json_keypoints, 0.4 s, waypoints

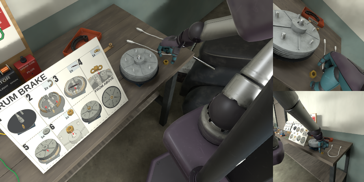R 474 -61 37, 0 -1 -100, 93 37 0, 34, tips 15 13 125, 15 80 126, 7 44 74, -10 40 66, -21 39 59. Base. Camera -120 406 843, 50 -26 -82, -47 -89 0
{"arm": {"points": [473.9, -60.5, 157.1, 448.9, -71.4, 37.2, 499.0, -51.1, 37.1], "thumb": [15.3, 12.8, 124.7], "index": [15.2, 80.0, 125.8], "middle": [6.5, 43.7, 74.4], "ring": [-9.7, 40.1, 66.0], "little": [-21.2, 38.8, 59.3]}, "base": [0.0, 0.0, 0.000]}

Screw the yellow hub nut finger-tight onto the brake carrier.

{"arm": {"points": [473.0, -62.1, 138.4, 452.5, -70.3, 18.3, 494.6, -53.7, 18.5], "thumb": [15.4, 19.4, 124.7], "index": [15.2, 72.3, 125.9], "middle": [6.5, 43.7, 74.5], "ring": [-9.8, 40.1, 66.1], "little": [-20.9, 39.0, 58.6]}, "base": [0.0, 0.1, 0.000]}
